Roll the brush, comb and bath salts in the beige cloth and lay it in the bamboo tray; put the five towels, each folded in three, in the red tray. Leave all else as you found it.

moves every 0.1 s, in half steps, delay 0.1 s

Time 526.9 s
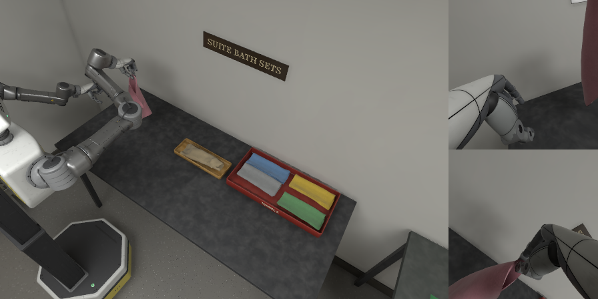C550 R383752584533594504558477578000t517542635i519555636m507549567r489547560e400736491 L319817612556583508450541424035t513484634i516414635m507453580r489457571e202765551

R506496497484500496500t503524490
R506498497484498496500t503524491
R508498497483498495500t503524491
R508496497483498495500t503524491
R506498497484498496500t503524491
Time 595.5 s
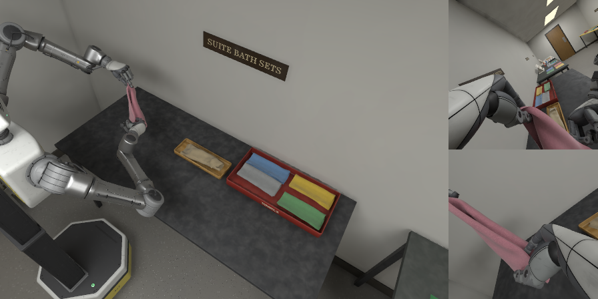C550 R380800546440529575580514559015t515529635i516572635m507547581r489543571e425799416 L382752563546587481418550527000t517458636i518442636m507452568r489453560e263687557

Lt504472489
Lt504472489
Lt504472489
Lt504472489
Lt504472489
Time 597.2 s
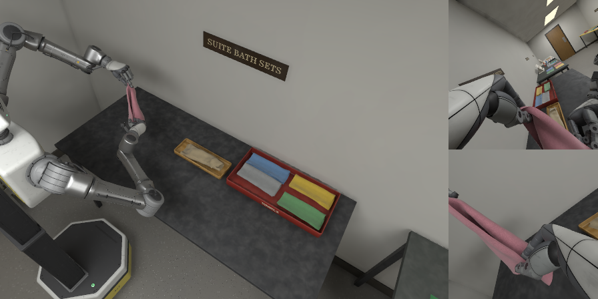C550 R380800547440529575580514559000t517541635i518559637m507547581r489543571e425799416 L382752564546587481418550527000t517458636i518442636m507452568r489453560e263687557

Rt502509499i501492498 Lt504472489
Rt501512497i501490497m500500499 Lt504472489
Rt502520493i503482493m500500497r500500497 Lt504472489
Rt504527489i505474489m500500496 Lt504472489
Rt503527489r500500497 Lt504472489
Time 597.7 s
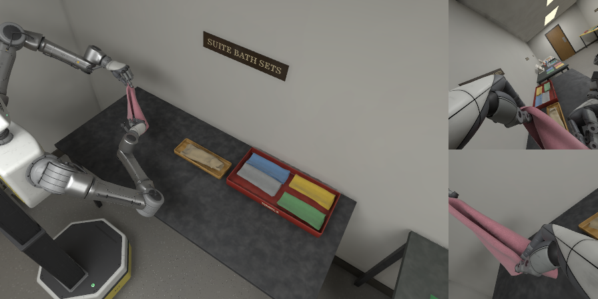C550 R380800547440529575580514559000t517542636i518557636m507547578r489543569e425799416 L382752564546587481418550527000t517458636i518442636m507452568r489453560e263687557

Rt503527489m500500497r500500497 Lt504472489
R500500500t504527489m500500497r500500497 Lt504472489
R501500501t504527489m500500497r500500497 Lt504472489
R503498500t504527489m500500497r500501497 Lt504472489
R503498500t504527489m500500497r500501497 Lt504472489
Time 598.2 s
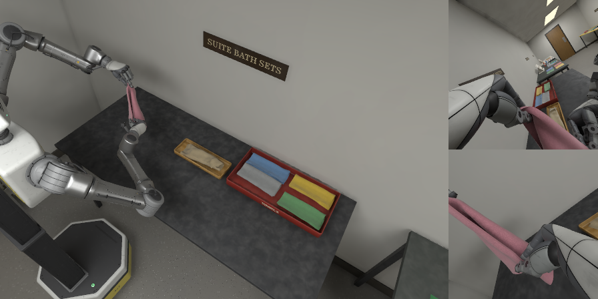C550 R381800547440529575580514559000t517542636i518556636m507547573r489544564e426798416 L382752564546587481418550527000t517458636i518442636m507452568r489453560e263687557

R503500500t504527489m500500497r500501497 Lt504472489
R501500501t504527489m500500497 Lt504472489
R503500503t504527489m500501497r500501498 Lt504472489
Rt504527489 Lt504472489
R503498500t504527489r500502499 Lt504472489
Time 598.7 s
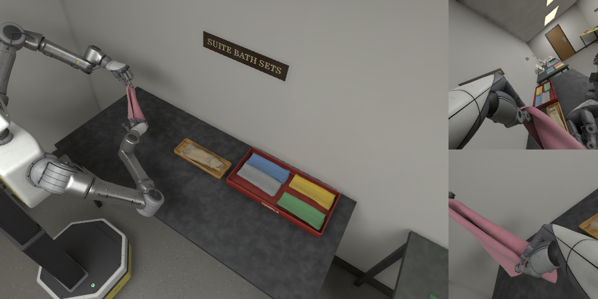C550 R382800548440529575580514559000t517542636i518556636m507547569r489545561e426798416 L382752564546587481418550527000t517458636i518442636m507452568r489453560e263687557

Rt504527489m500501499 Lt504472489
R501498499t504527489 Lt504472489
Rt504527489 Lt504472489
Rt504527489 Lt504472489
Rt504527489 Lt504472489
Rt504527489 Lt504472489
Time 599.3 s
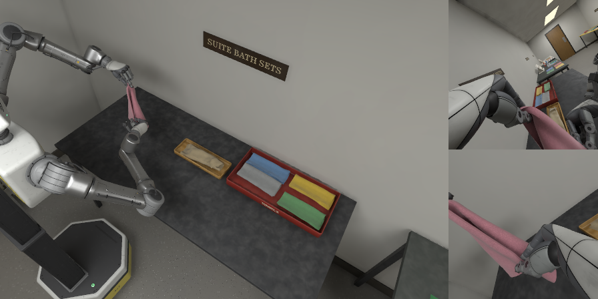C550 R382800548440529575580514559000t517542636i518556636m507549568r489547560e426798416 L382752564546587481418550527000t517458636i518442636m507452568r489453560e263687557

Rt504527489 Lt504472489
Rt504528489 Lt504472489
Rt504528489 Lt504472489
Rt504527489 Lt504472489
Rt504527489 Lt504472489
Rt504527489 Lt504472489
Rt504528489 Lt504472489
R501498499500498497500t504528489 L496498499500498500500t504472489
R503496497498498496500t504527489 L496498499500496500500t504472489
R503494497497498494500t504527489 L496498499500496500500t504472489
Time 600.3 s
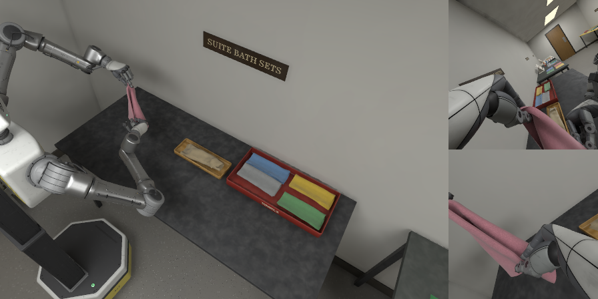C550 R383800548440529574580513559000t517542636i518556636m507549568r489547560e426798416 L382752564546587481418550527000t517458636i518442636m507452568r489453560e262687557

R504494496498498493500t504527489 L496500499500494500500t504472489
R507492496498498493500t504527489 L496500502500492500500t504472489
R507492496498498490500t504527489 L496498502499492499500t504472489
R508490494497496489500t504527489 L493498502499490499500t504472489
R510488493495496487500t504527489e526460505 L493502502497488500500t504472489
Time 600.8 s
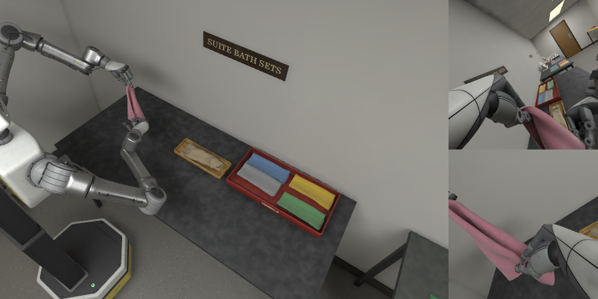C550 R384799547440534573579509560000t517542636i518556636m507549568r489547560e429794416 L382752564548586484416550522000t517458636i518442636m507452568r489453560e260688558

R511484494497496486500t504527489e527454506 L493500502500486500500t504472489
R514484494495494485500t504527489e526454505 L493500502500486500500t504472489
R515482493494494483500t504527489e527452504 L492500503499484499500t504472489
R518480493495494482500t504527489 L492502503497482500500t504472489
R520478494495494482500t504527489 L492502503499482501500t504472489
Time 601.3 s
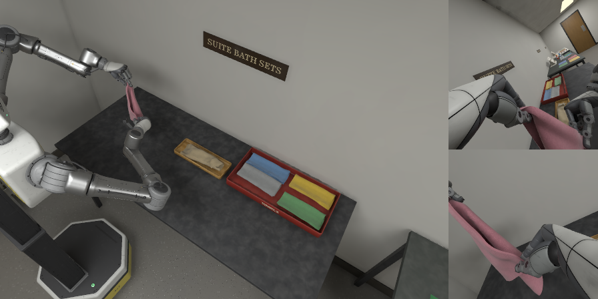C550 R389796545443546568577500564000t517542636i518556636m507549568r489547560e437780416 L381753566549586489414550509000t517458636i518443636m507452568r489453560e250698562

R518476495494494480500t504527489 L490502502500484500500t504472489
R520476494492494479500t503527489 L490502502499482499500t504472489
R520476494494494478500t503527489 L489502506499480499500t504472489
R521472492494494475500t503527489 L489500506499480499500t504472489
R522470494492494473500t503527489 L492502503497480497500t504472489
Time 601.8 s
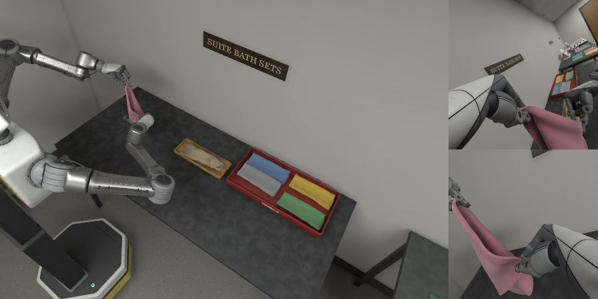C550 R394791544449558563573491568000t517542636i518556636m507549568r489547560e442769417 L379754568550587496413550495000t517458636i518443636m507452568r489453560e244715567

R524468495492494473500t503527489e517426511 L492502503497478497500t504472489
R524468495491496472500t503527489e514428511 L490504504496478499500t504472489
R525466497491496472500t503527489e512434508 L490504504496480499500t504472489
R524466495491494472500t503527489e507438510 L492504503497480497500t504472489
R523464497492494473500t503527489e506440508 L493504502499478499500t504472489
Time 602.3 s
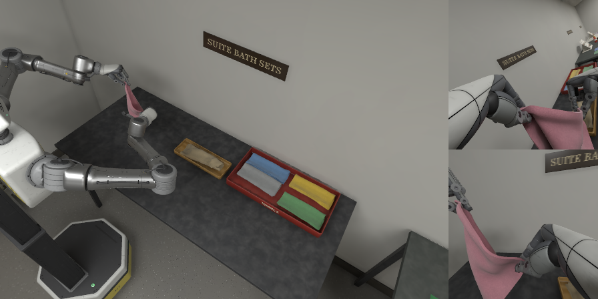C550 R401784543462573557566478572000t517542636i518556636m507549568r489547560e446752418 L376755570551586502417550477000t517458636i518443636m507452568r489453560e241728569

R523464497492496473500t503527489 L493502502497478500500t504472489
R521466498492496473500t503527489 L496504499497480500500t504472489
R520464500494496472500t503527489 L497506500499480499500t504472489
R518466498495498473500t503527489 L499504501499480499500t504472489
R517466500495500473500t503527489 L499504499499482499500t504472489
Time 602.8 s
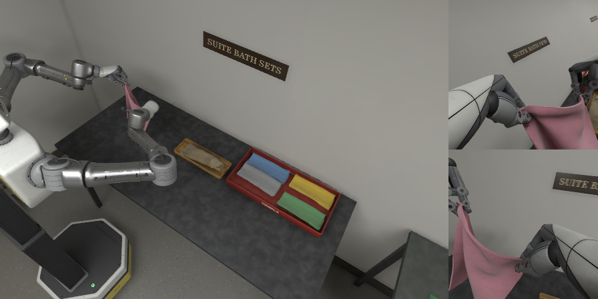C550 R408776543479584550556468576000t517542636i518556636m507549568r489547560e447738420 L375756571551586510423550460000t517458636i518443636m507452568r489453560e242735569

R516468498495502473500t503527489 L500506497499482499500t504472489
R514468500497502475500t503527489 L499506499497482497500t504472489
R513470498498500476500t503527489 L499504499497482497500t504472489
R511472500498500476500t503527489 L499504499499484499500t504472489
R510474498498500479500t503527489e495478514 L500504497499486499500t504472489
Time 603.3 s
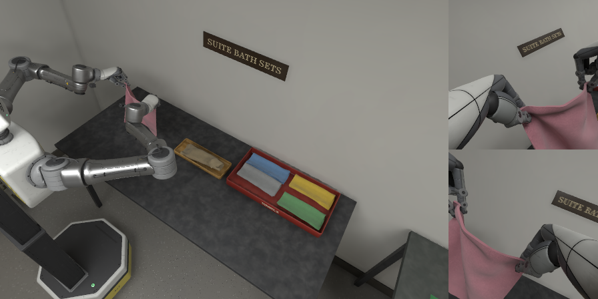C550 R414768543501588548547457577000t517542636i518556636m507549568r489547560e446729422 L375758571550585517433550446000t517458636i518443636m507452568r489453560e247740570

R508474500498502482500t503527489e496476513 L500504497499486499500t504472489
R506478500498500484500t503527489 L499502499499488499500t504472489
R506482500498500484500t503527489 L499502499500490500500t504472489
R506482500498500487500t503527489 L499502499500492500500t504472489
R503486500498500490500t503527489 L500502497500492500500t504472489
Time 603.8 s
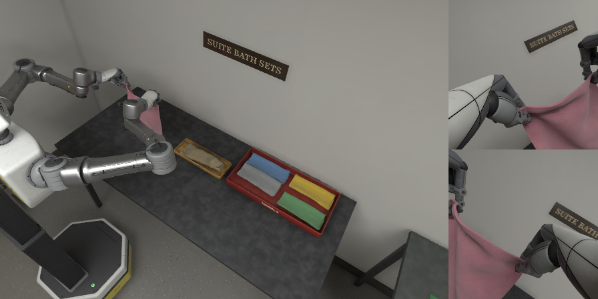C550 R417763543514588546541452578000t517542636i518556636m507549568r489547560e445725423 L376759572549585521439550439000t517458636i518443636m507452568r489453560e250742570

R501488499500500492500t503527489 L499500499500494500500t504472489
R501490499500500494500t503527489 L499500499500496500500t504472489
R501492499500500494500t503527489 L499500499499496499500t504472489
R500492500500500494500t503527489 L499500499499496499500t504472489
Rt503527489 Lt504472489
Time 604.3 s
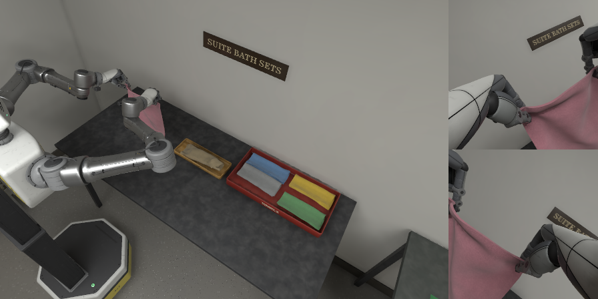C550 R418760543520587546537450578000t517542636i518556636m507549568r489547560e445723424 L376760572548585523442550435000t517458636i518443636m507452568r489453560e252743570

Rt503527489 Lt504472489
Rt503527489 Lt504472489
Rt503527489 Lt504472489
Rt503527489 Lt504472489
Rt503527489 Lt504472489
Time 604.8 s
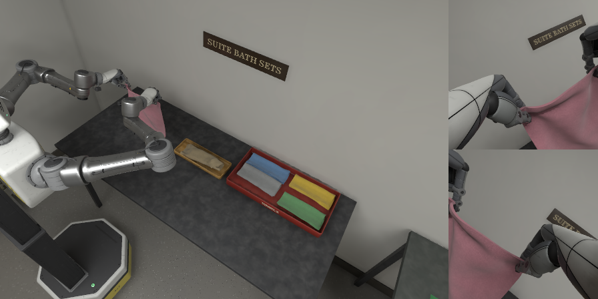C550 R418760544522586545537450578000t517542636i518556636m507549568r489547560e445723424 L376760572548585523443550435000t517458636i518443636m507452568r489453560e252743570

Rt503527489 Lt504472489
Rt503527489 Lt504472489
Rt503527489 Lt504472489
Rt503527489 Lt504472489
Rt503527489 Lt504472489
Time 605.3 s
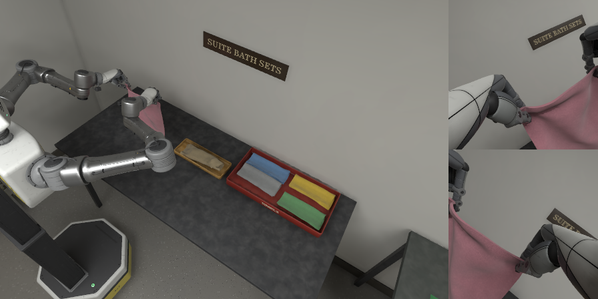C550 R418760544522586545537450578000t517542636i518556636m507549568r489547560e445723424 L376760572548585523443550435000t517458636i518443636m507452568r489453560e252743570

Rt503527489 Lt504472489
R497498497t503527489 Lt504472489
Rt503527489 Lt504472489
Rt503527489 Lt504472489
Rt503527489 Lt504472489
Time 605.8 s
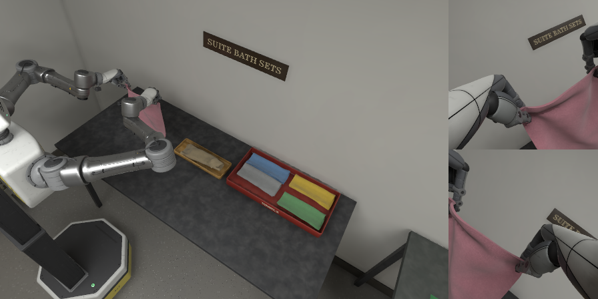C550 R418760544522586546537450578000t517542636i518556636m507549568r489547560e445723424 L376760572548585523443550435000t517458636i518443636m507452568r489453560e252743570

Rt503527489 Lt504472489
Rt503527489 Lt504472489
Rt503527489 Lt504472489
Rt503527489 Lt504472489
Rt503527489 Lt504472489
Rt503527489 Lt504472489
Rt503527489 Lt504472489
Rt503527489 Lt504472489
Rt503527489 Lt504472489 B500499500
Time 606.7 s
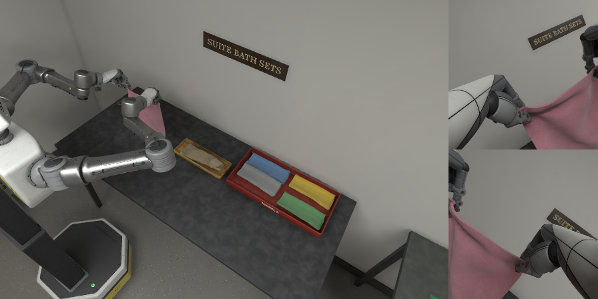C550 R418760544522586545537450578000t517542636i518556636m507549568r489547560e445723424 L376760572548585523443550435000t517458636i518443636m507452568r489453560e252743570

Rt503527489 Lt504472489 B500495500
Rt503527489 Lt504472489 B500489500
Rt503527489 Lt504472489 B500482500
Rt503527489 Lt504472489 B500476501
Rt503527489 Lt504472489 B500470501
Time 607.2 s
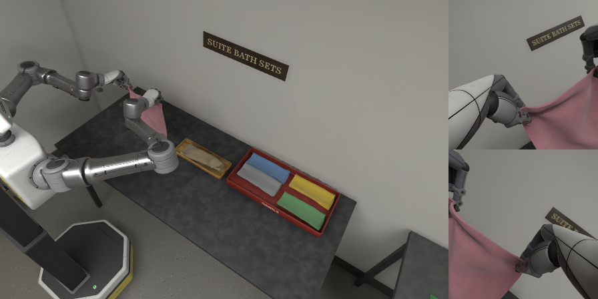C550 R423760540522586545537450578000t517542636i518556636m507549568r489547560e451723421 L381760568548585523443550435000t517458636i518443636m507452568r489453560e258743566

Rt503527489 Lt504472489 B500464500
Rt503527489 Lt504472489 B500458500
Rt503527489 Lt504472489 B501453501
Rt503527489 Lt504472489 B501448501
Rt503527489 L501498496t504472489 B500444501
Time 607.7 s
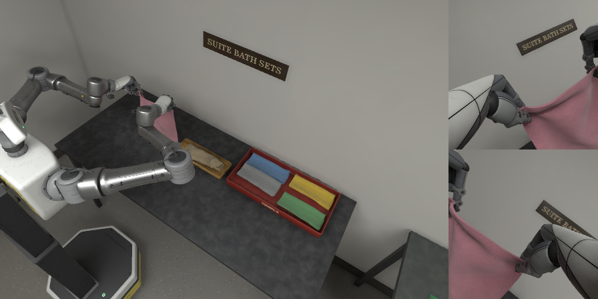C550 R440759529522586545536450578000t517542636i518556636m507549568r489547560e465723411 L397760557548585523443550435000t517458636i518443636m507452568r489453560e272743556

Rt503527489 Lt504472489 B500440501
Rt503527489 Lt504472489 B500436501
Rt503527489 Lt504472489 B500433501
Rt503527489 Lt504472489 B500431501
Rt503527489 Lt504472489 B501428501
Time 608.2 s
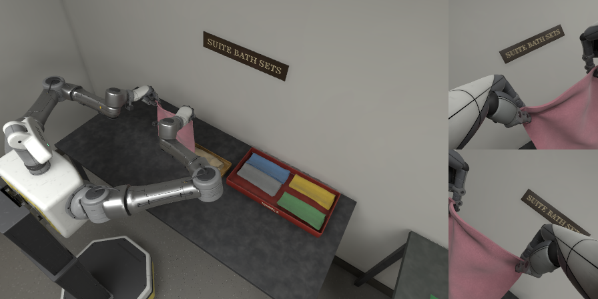C550 R467760511521586546536450578000t517542636i518556636m507549568r489547560e491723394 L424760539548585523443550434000t517458636i518443636m507452568r489453560e298743538

Rt503527489 Lt504472489 B501426501
Rt503527489 Lt504472489 B500425501
Rt503527489 Lt504472489 B500424501
Rt503527489 Lt504472489 B500425501
Rt503527489 Lt504472489 B500425501
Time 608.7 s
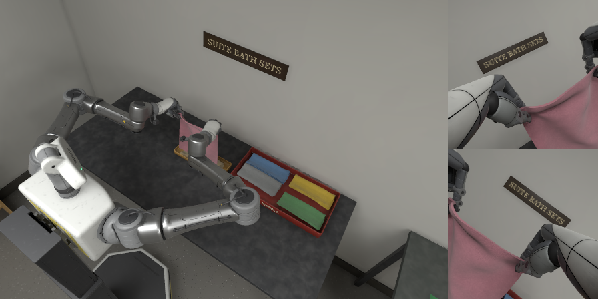C550 R502760488521586546536450579000t517542636i518556636m507549568r489547560e530723369 L459760515548585524444550434000t517458636i518443636m507452568r489453560e336743512

Rt503527489 Lt504472489 B500426501
Rt503527489 Lt504472489 B501427501
Rt503527489 Lt504472489 B501429501
Rt503527489 Lt504472489 B500432501
Rt503527489 Lt504472489 B500435501
